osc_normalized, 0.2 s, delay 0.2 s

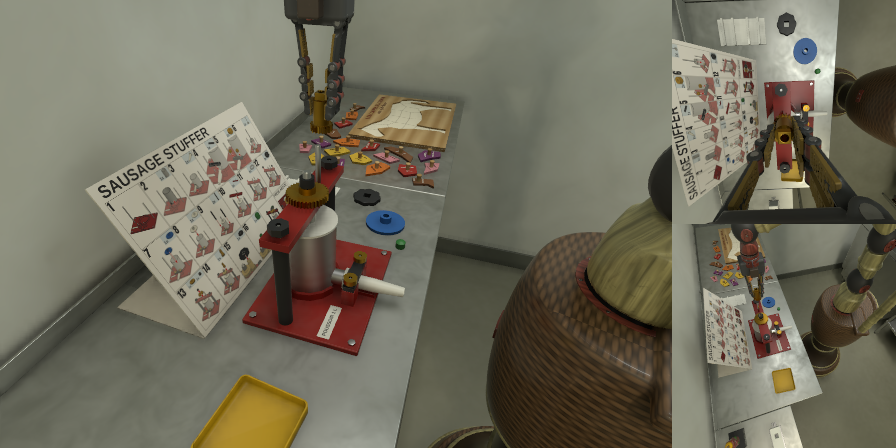R 559 104 349, -1 -1 -100, -96 -28 1, 26. Camera 185 618 560, 45 -68 -58, -83 -56 2

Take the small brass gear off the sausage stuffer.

[-0.065, -0.180, -0.183, 0.000, 0.000, 0.000, 0.74]
